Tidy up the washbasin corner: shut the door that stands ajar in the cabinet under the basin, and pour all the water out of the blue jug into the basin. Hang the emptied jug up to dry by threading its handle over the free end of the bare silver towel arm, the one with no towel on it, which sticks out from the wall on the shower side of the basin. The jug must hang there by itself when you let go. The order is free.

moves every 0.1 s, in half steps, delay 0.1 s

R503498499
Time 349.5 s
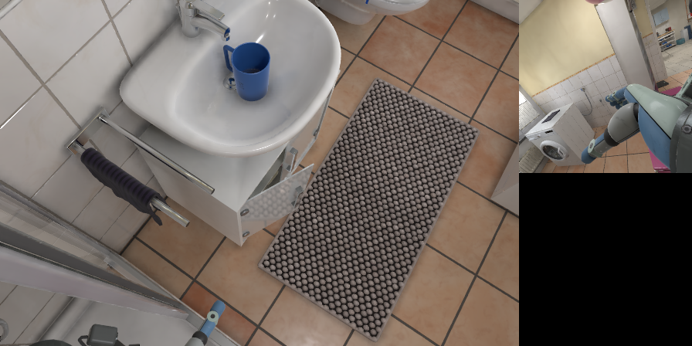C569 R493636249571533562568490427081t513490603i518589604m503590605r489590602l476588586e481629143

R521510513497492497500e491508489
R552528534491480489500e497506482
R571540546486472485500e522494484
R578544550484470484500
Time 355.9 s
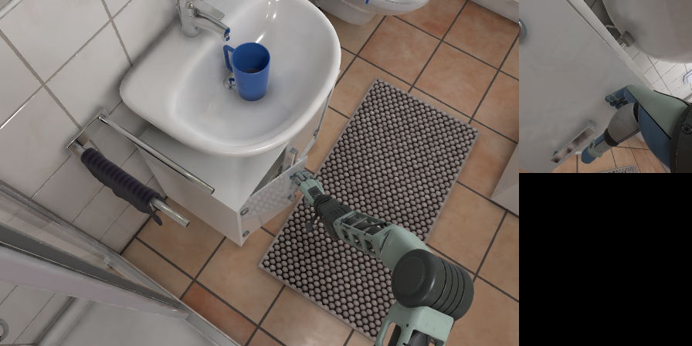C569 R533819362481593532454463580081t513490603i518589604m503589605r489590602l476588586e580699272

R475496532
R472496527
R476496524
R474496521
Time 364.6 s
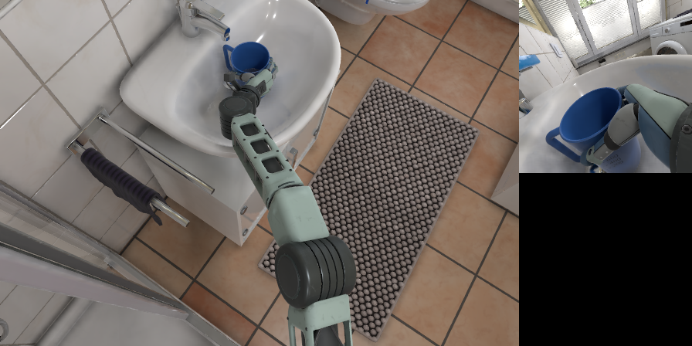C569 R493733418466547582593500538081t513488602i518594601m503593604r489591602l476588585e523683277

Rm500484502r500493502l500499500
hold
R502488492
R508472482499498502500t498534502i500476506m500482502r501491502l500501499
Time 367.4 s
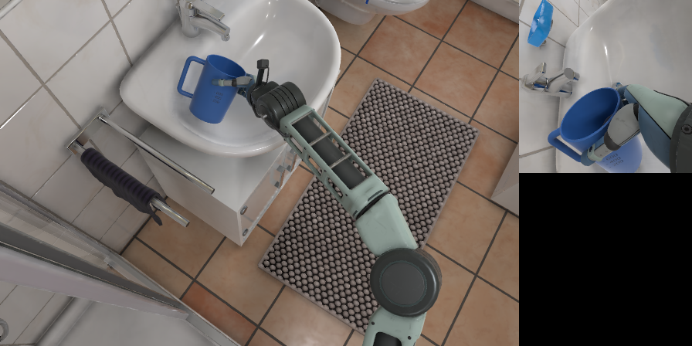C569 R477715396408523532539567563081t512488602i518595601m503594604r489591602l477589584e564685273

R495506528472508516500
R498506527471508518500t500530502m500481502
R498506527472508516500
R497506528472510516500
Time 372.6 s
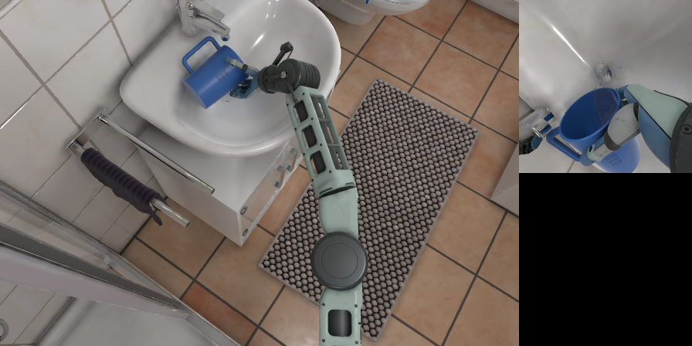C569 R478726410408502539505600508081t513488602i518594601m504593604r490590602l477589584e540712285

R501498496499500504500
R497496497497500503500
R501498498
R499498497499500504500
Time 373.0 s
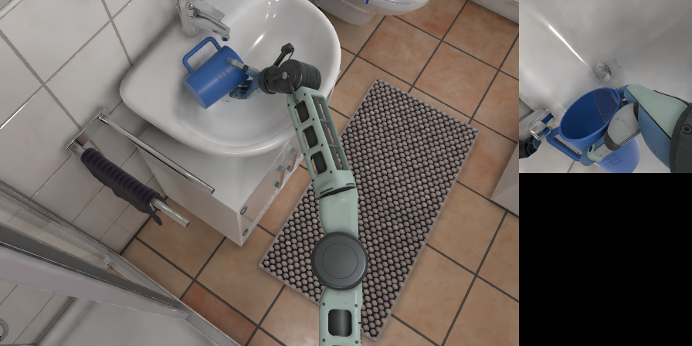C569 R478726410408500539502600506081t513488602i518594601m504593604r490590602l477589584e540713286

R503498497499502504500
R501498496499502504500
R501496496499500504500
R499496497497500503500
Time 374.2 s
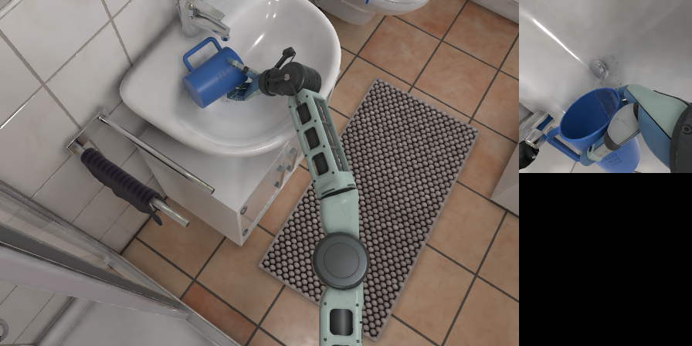C569 R478728410409495541495600501081t513488602i518594601m503593604r490590602l477589584e541715286

R499498496498500506500
R499500496496502505500
R501500496496502505500
R500500494495502509500e512516502
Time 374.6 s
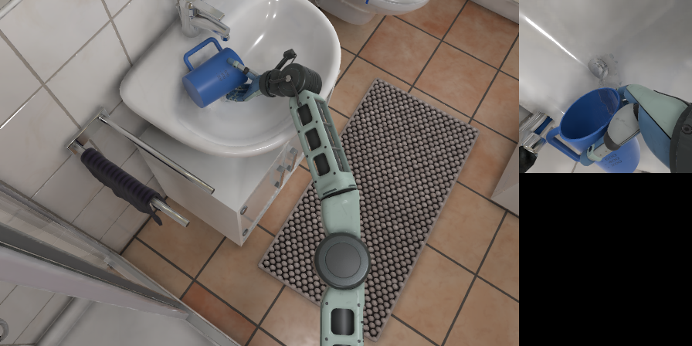C569 R478728410409493542492600499081t513488602i518594601m503593604r490590602l477589584e542716286

R499498489492502512500e525520500
R500498487491504514500e532518498
R498500487493504515500e532518498
R499500489493504515500e530518497
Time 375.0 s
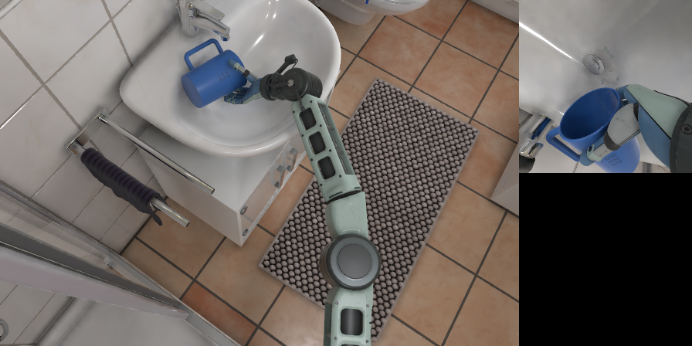C569 R478729408411488544483598493081t513488602i518594601m503593604r490590602l477589584e547719286

R499498489494502513500t496531502m501481502
R501498492496502507500
hold
hold
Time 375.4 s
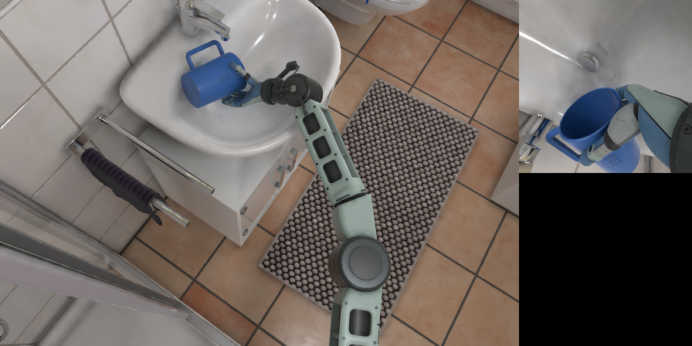C569 R478729407413484546476597490081t513487602i518594601m504593604r490590602l477589584e552722285

hold
R504470474511504504500
R510446451523508505500
R518432437528510505500
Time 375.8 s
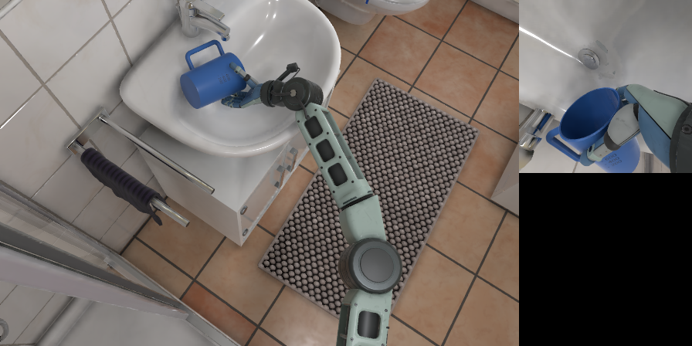C569 R479726404414480548475597496081t513487602i518594601m504593604r490590602l477589584e558721284

R517428428532510504500
R522422423535510503500
R525424422535510503500
R527428421534510500500
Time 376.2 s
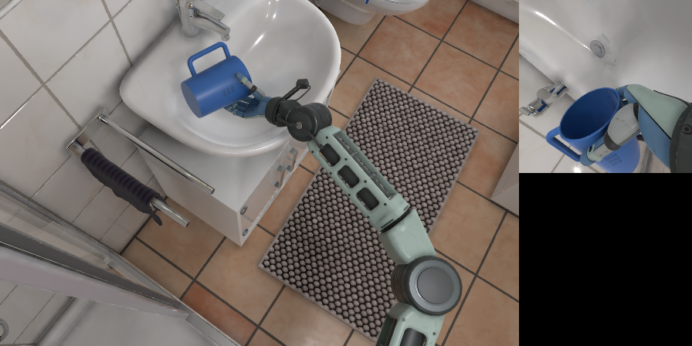C569 R482711389419466547473594521081t513487602i518594601m504593604r490590602l477589584e583714274

R533436418532510500500
R531448415532510500500
R533460410532510498500
R534470402531510495500
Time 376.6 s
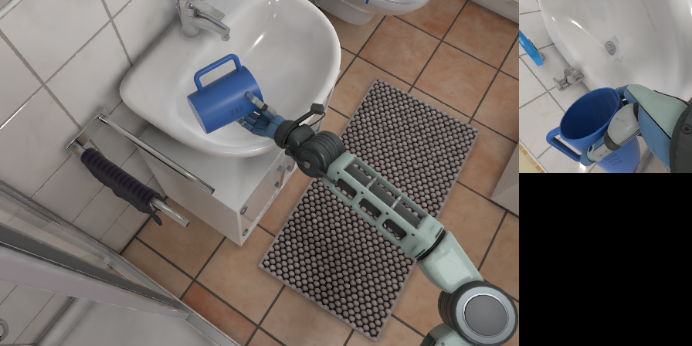C569 R489699371422455544476586545081t513487602i518594601m504593604r490590602l477589584e600700261

R534482400528512496500e519376414
R536492400530510497500e511394420
R536500407529508495500e512424428
R531510415527504496500e519464447
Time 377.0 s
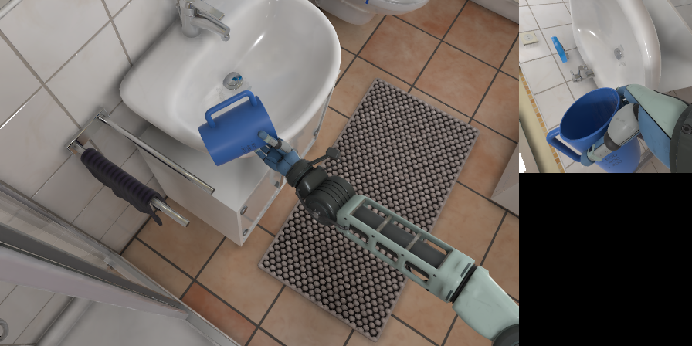C569 R497696349424448539483574565081t512487602i518594601m504593604r490590602l477589584e605674242

R526524426526500498500e531502468
R523540436526496498500e542540486
R516556449524490497500e550572501
R513572460521486498500e555600513
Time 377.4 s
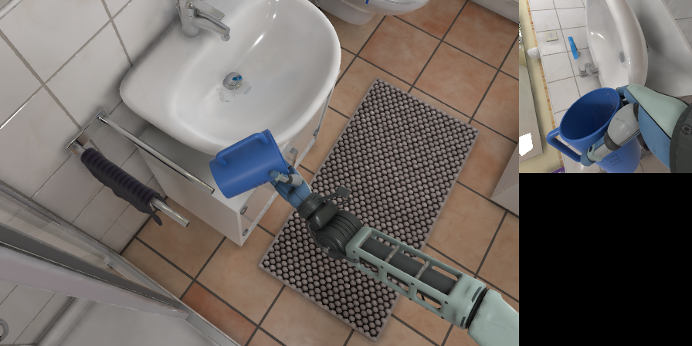C569 R503703334423443529484561578081t512487602i518594601m504593604r490590602l477589584e611672234

R509586471520480498500e552622521
R504596480520476498500e542630526
R500598487520476498500
R494598492518476497500
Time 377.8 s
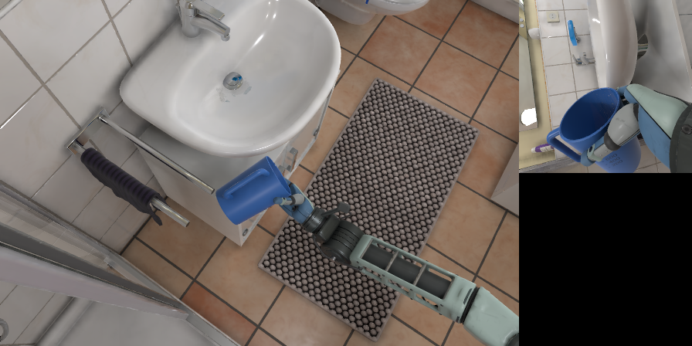C569 R504723328419442508472550582081t512487602i518594601m504593604r490590602l477589584e621696238

R485594500515474499500
R476584509511474499500
R467574519509476499500
R460568527509476499500
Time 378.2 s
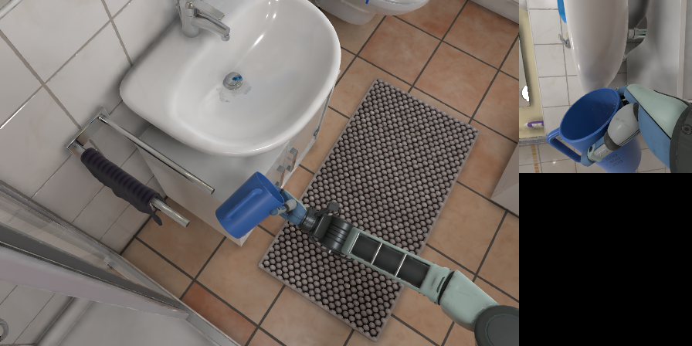C569 R501743329419442487457542580081t512487602i518594601m504593604r490590602l477589584e618711247

R454564532508476501500
R460550525506482500500
R477524512502490501500
R495502503500498500500
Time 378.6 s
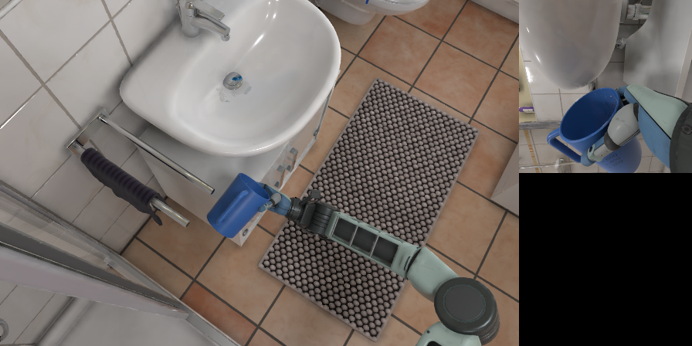C569 R492755334422444472446538575081t512488602i518594601m504593604r490590602l477589584e605718261

hold
hold
Rt498531502i500474505m499480502
hold
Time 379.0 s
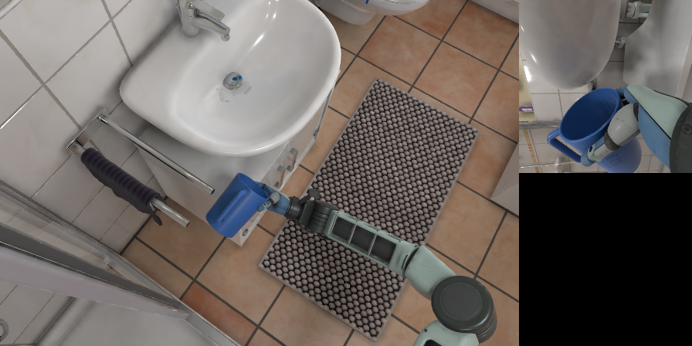C569 R492755334422444472445538575081t512488602i518594601m504593604r490590602l477589584e604719262

R501496498
hold
hold
hold
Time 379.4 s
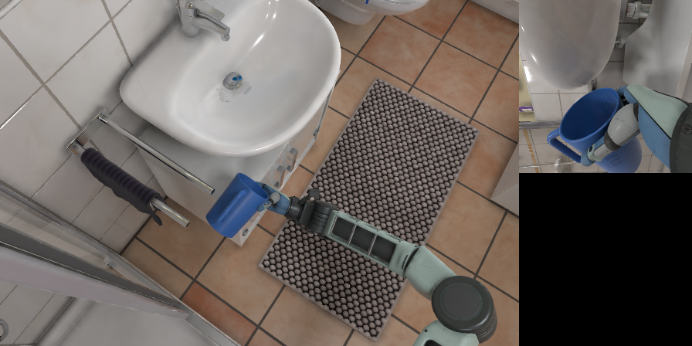C569 R492755334422444472445538575081t512487602i518594601m503593604r490590602l477589584e604719262

hold
hold
R479496508502500501500
R458496520504500501500
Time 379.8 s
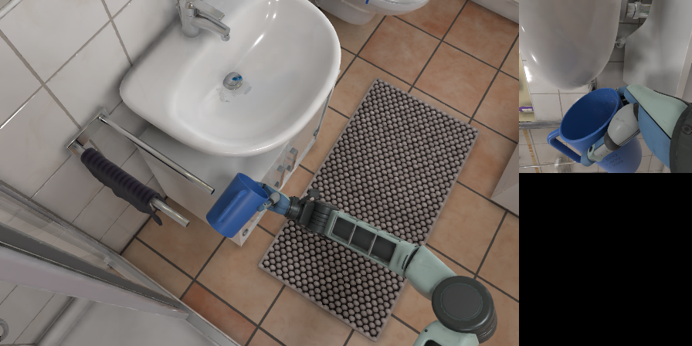C569 R492755334422444472446538575081t512487602i518594601m503593604r490590602l477589584e604719262

R448496525
R454496525501502503500
R459496525
R460496525
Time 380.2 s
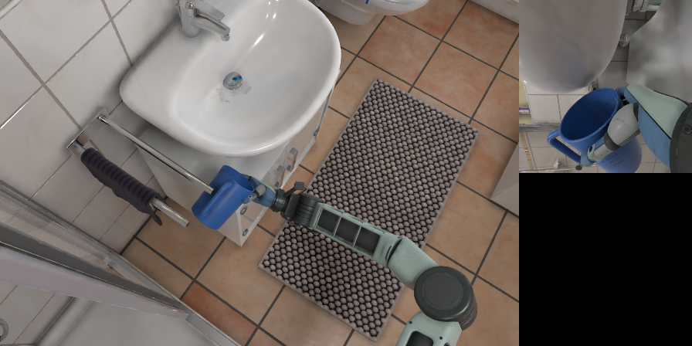C569 R482755340423443471445535576081t512487602i518594601m503593604r490590602l477589584e597722268

R460496525
R461498523
R462500521
R467502517
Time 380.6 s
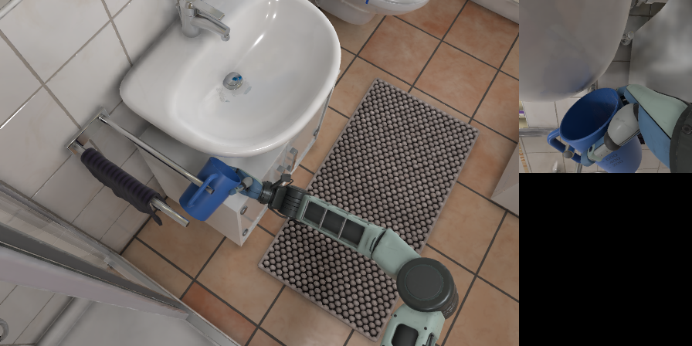C569 R473755346423443471445535576081t512487602i518594601m503593604r490590602l477589584e589724272

R474510509
R481514500e489522507
R489510496i500473505m501481502r500489503e495518503
Re500506500
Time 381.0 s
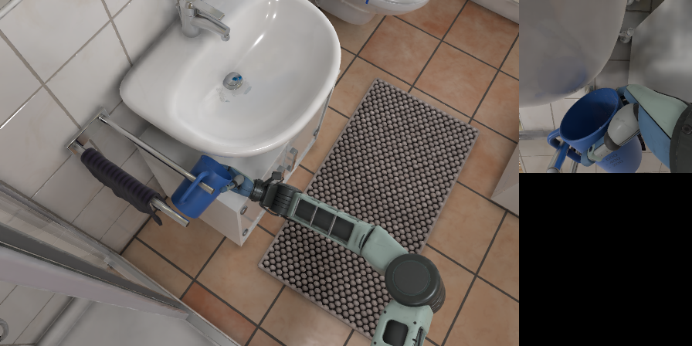C569 R468758348423443471445535576081t512487602i518594601m503593604r490590602l477589584e584728275

R501496498
hold
Rt498530503i501476505m500483502r500490502
Rt499514503i500488504m500491502r500495501
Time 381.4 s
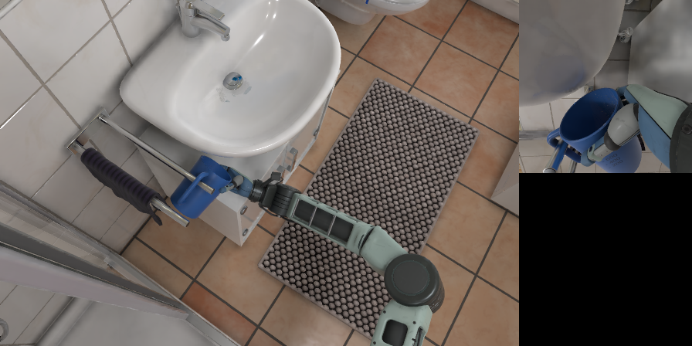C569 R468758347423443471445535576081t512487602i518594601m503593604r489590603l477589584e584729275

Rt500499500i500501500m500501500r500501500
Rt500499500i500502499m500502499r500502499l500502499
Rt500498499i500503498m500503498r500503499l500503498
Rt500499499i500504497m500504497r500504498l500505497
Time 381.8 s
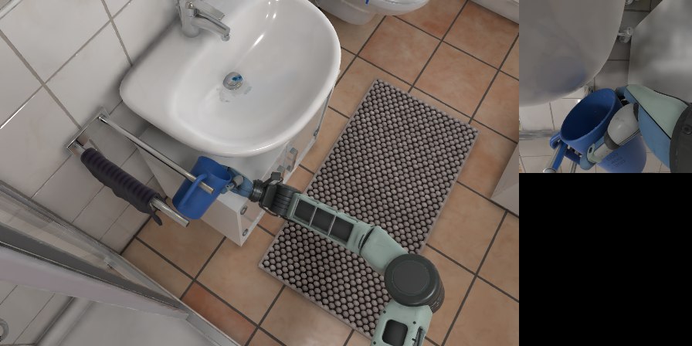C569 R468758348423443471445536576081t512484601i518596601m503595604r489592602l476590584e584729275

Rt500494497i500509494m500507495r500507495l500508494
Rt501488492i500512491m500514489r500512491l498512489
Rt500485488i500510492m500511490r500514489l498510490
Rt500489490m500508492l498507493
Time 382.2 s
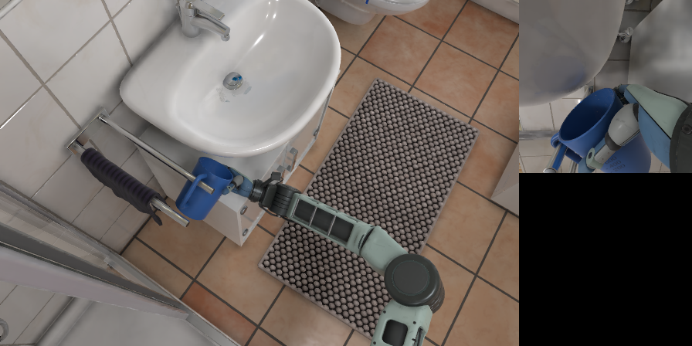C569 R468758347423443471445535576081t512479599i518604595m503603598r489600597l476598578e584729275

Rm500503497r500506494l499504496
hold
hold
hold
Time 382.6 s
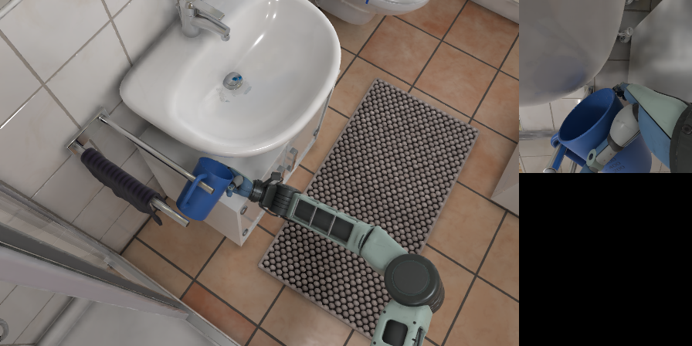C569 R468758347423443471445536576081t512469589i518610590m503611591r489610588l474605570e584729275

R524512503
R548526507
R559530506
R558526502
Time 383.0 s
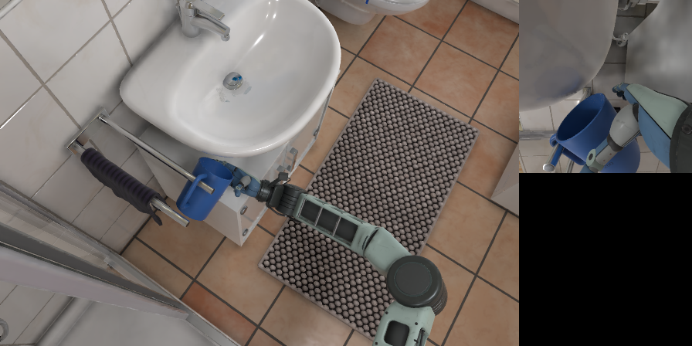C569 R474762349423443471445536576081t512468589i518610590m503611591r489611587l474605569e585730274

R566520490
R576512474
R587504458
R589498451
